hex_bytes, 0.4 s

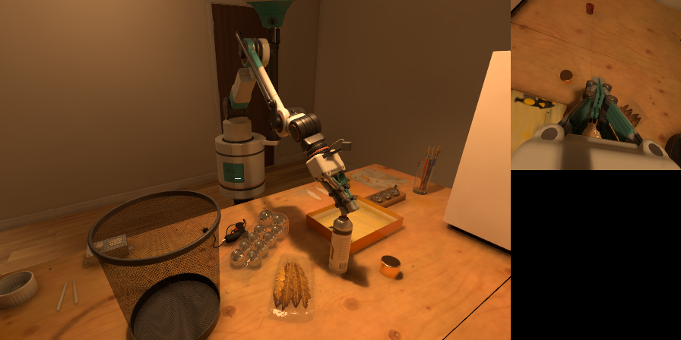R 240 355 589, 39 74 -55, -81 0 -58, 0. Camera 578, -1 38 93, 100 3 0

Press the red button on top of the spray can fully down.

8257FF7D2800800800FFF
